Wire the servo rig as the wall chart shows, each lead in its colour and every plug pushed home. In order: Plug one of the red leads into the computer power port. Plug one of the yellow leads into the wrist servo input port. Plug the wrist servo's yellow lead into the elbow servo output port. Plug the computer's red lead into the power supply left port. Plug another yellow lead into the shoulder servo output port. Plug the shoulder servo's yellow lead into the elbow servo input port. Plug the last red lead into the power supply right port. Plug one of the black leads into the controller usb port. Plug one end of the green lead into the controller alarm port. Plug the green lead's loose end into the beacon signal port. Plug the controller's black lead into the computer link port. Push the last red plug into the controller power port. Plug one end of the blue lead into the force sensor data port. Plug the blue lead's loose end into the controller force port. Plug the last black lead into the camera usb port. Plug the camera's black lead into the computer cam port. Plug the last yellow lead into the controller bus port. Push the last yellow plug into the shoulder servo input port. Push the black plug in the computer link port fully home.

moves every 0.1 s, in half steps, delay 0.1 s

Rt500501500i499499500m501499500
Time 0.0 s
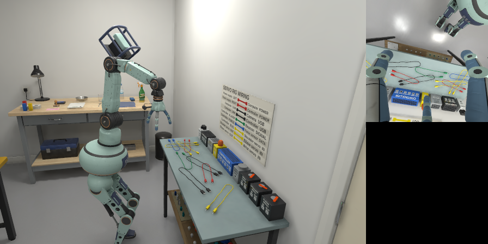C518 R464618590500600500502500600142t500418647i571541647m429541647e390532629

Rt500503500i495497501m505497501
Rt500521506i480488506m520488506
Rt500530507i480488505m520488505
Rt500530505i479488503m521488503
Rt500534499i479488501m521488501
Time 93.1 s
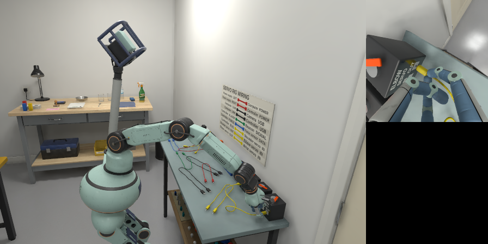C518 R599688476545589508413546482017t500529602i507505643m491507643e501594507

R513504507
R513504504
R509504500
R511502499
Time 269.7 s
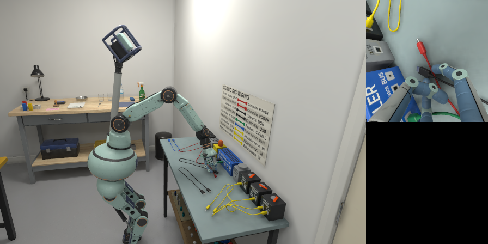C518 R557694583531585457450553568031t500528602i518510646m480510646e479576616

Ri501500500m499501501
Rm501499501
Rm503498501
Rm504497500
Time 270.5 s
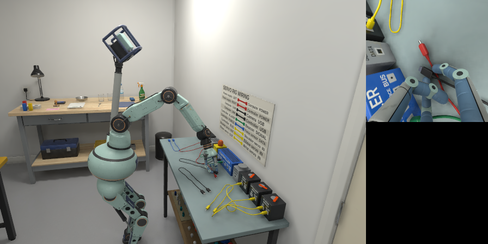C518 R558694582531585457450553568029t500528602i519510646m484508646e480576615

hold
Rm498501500
Rm499501500
R502500499m500501500
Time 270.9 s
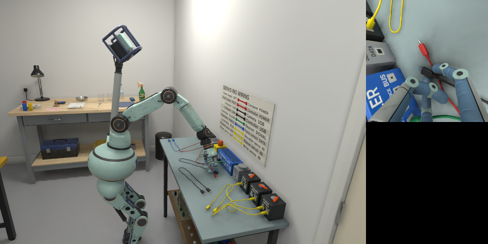C518 R558694582531585457450553568031t500528602i519510646m482509646e480576615

R504498495i499500500
R504498495
hold
hold
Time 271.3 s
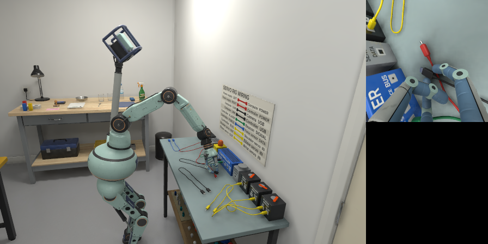C518 R559693581531585457450553568031t500528602i518510646m482510646e480577615

R500500500
hold
R502500499
R504500498
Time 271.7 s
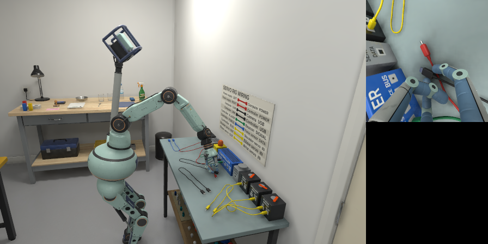C518 R559693581531585457450553568031t500528602i518510646m482510646e480577615

R504500498
hold
hold
hold
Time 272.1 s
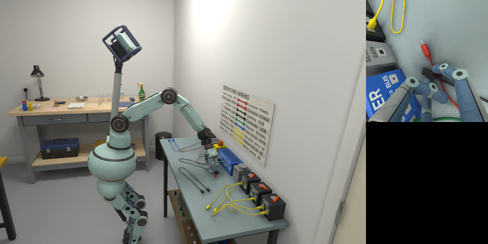C518 R559693581531585457450553568031t500528602i518510646m482510646e480577614

hold
R504500498
R504500495
hold
hold
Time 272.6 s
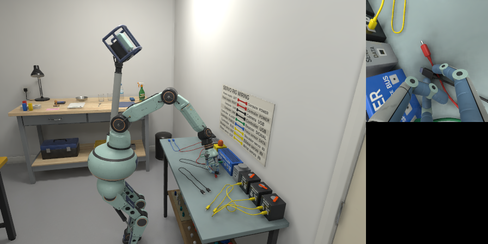C518 R560693581531585457450553568031t500528602i518510646m482510646e480577614

hold
hold
hold
R500502500
R500504500
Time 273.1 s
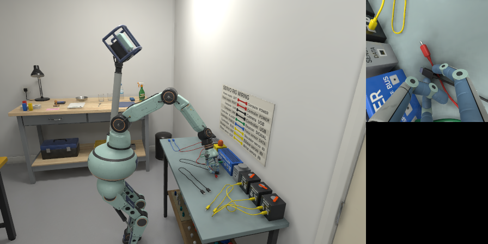C518 R560693581531585457450553568031t500528602i518510646m482510646e480577614

R500506500
R500506500
Ri501501501m500501501
Ri501503502m500503502
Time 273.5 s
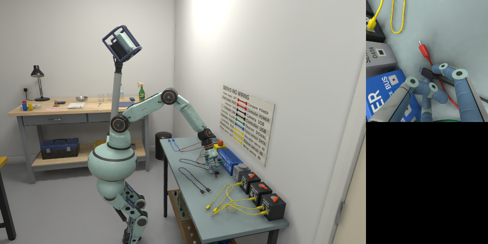C518 R560694581531585457450553568030t500528602i518509646m482509646e481578614

Ri501504502m500504502
Ri502505502m499505502
Ri502506502m499506502
Ri502507502m498507501
Ri486494496m514494495
